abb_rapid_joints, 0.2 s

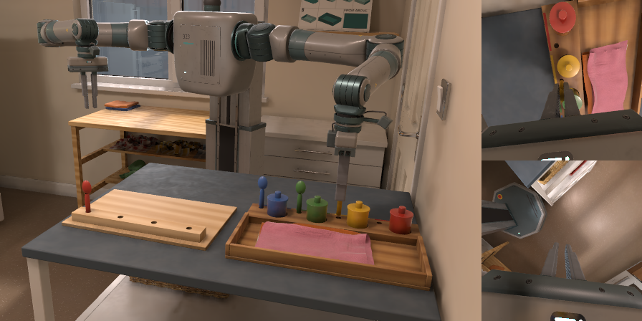R joints 88 59 -82 138 94 -95 19, 416 -263 189, 1 0 -100, 87 -49 0, 16. L joints 66 89 -76 90 90 -79 109, 440 699 89, 0 0 -100, 94 33 0, 11. Torso joints 767. Base. Camera 1456 1062 505, -80 -52 -30, -55 83 3
T_ROB_R: MoveAbsJ [88.2,58.8,-82.4,138.5,93.5,-94.5,18.8], vmax, fine, tool0;
T_ROB_R: g_MoveTo 16.4;
T_ROB_L: MoveAbsJ [65.6,89.3,-76.4,89.6,89.9,-79.0,109.4], vmax, fine, tool0;
T_ROB_L: g_MoveTo 10.7;
Set_torso [766.7];
Set_base [0.0,0.0,0.0];

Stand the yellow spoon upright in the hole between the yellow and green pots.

T_ROB_L: MoveAbsJ [64.7,89.2,-77.0,89.5,89.9,-77.6,109.4], vmax, fine, tool0;
T_ROB_L: g_MoveTo 8.5;
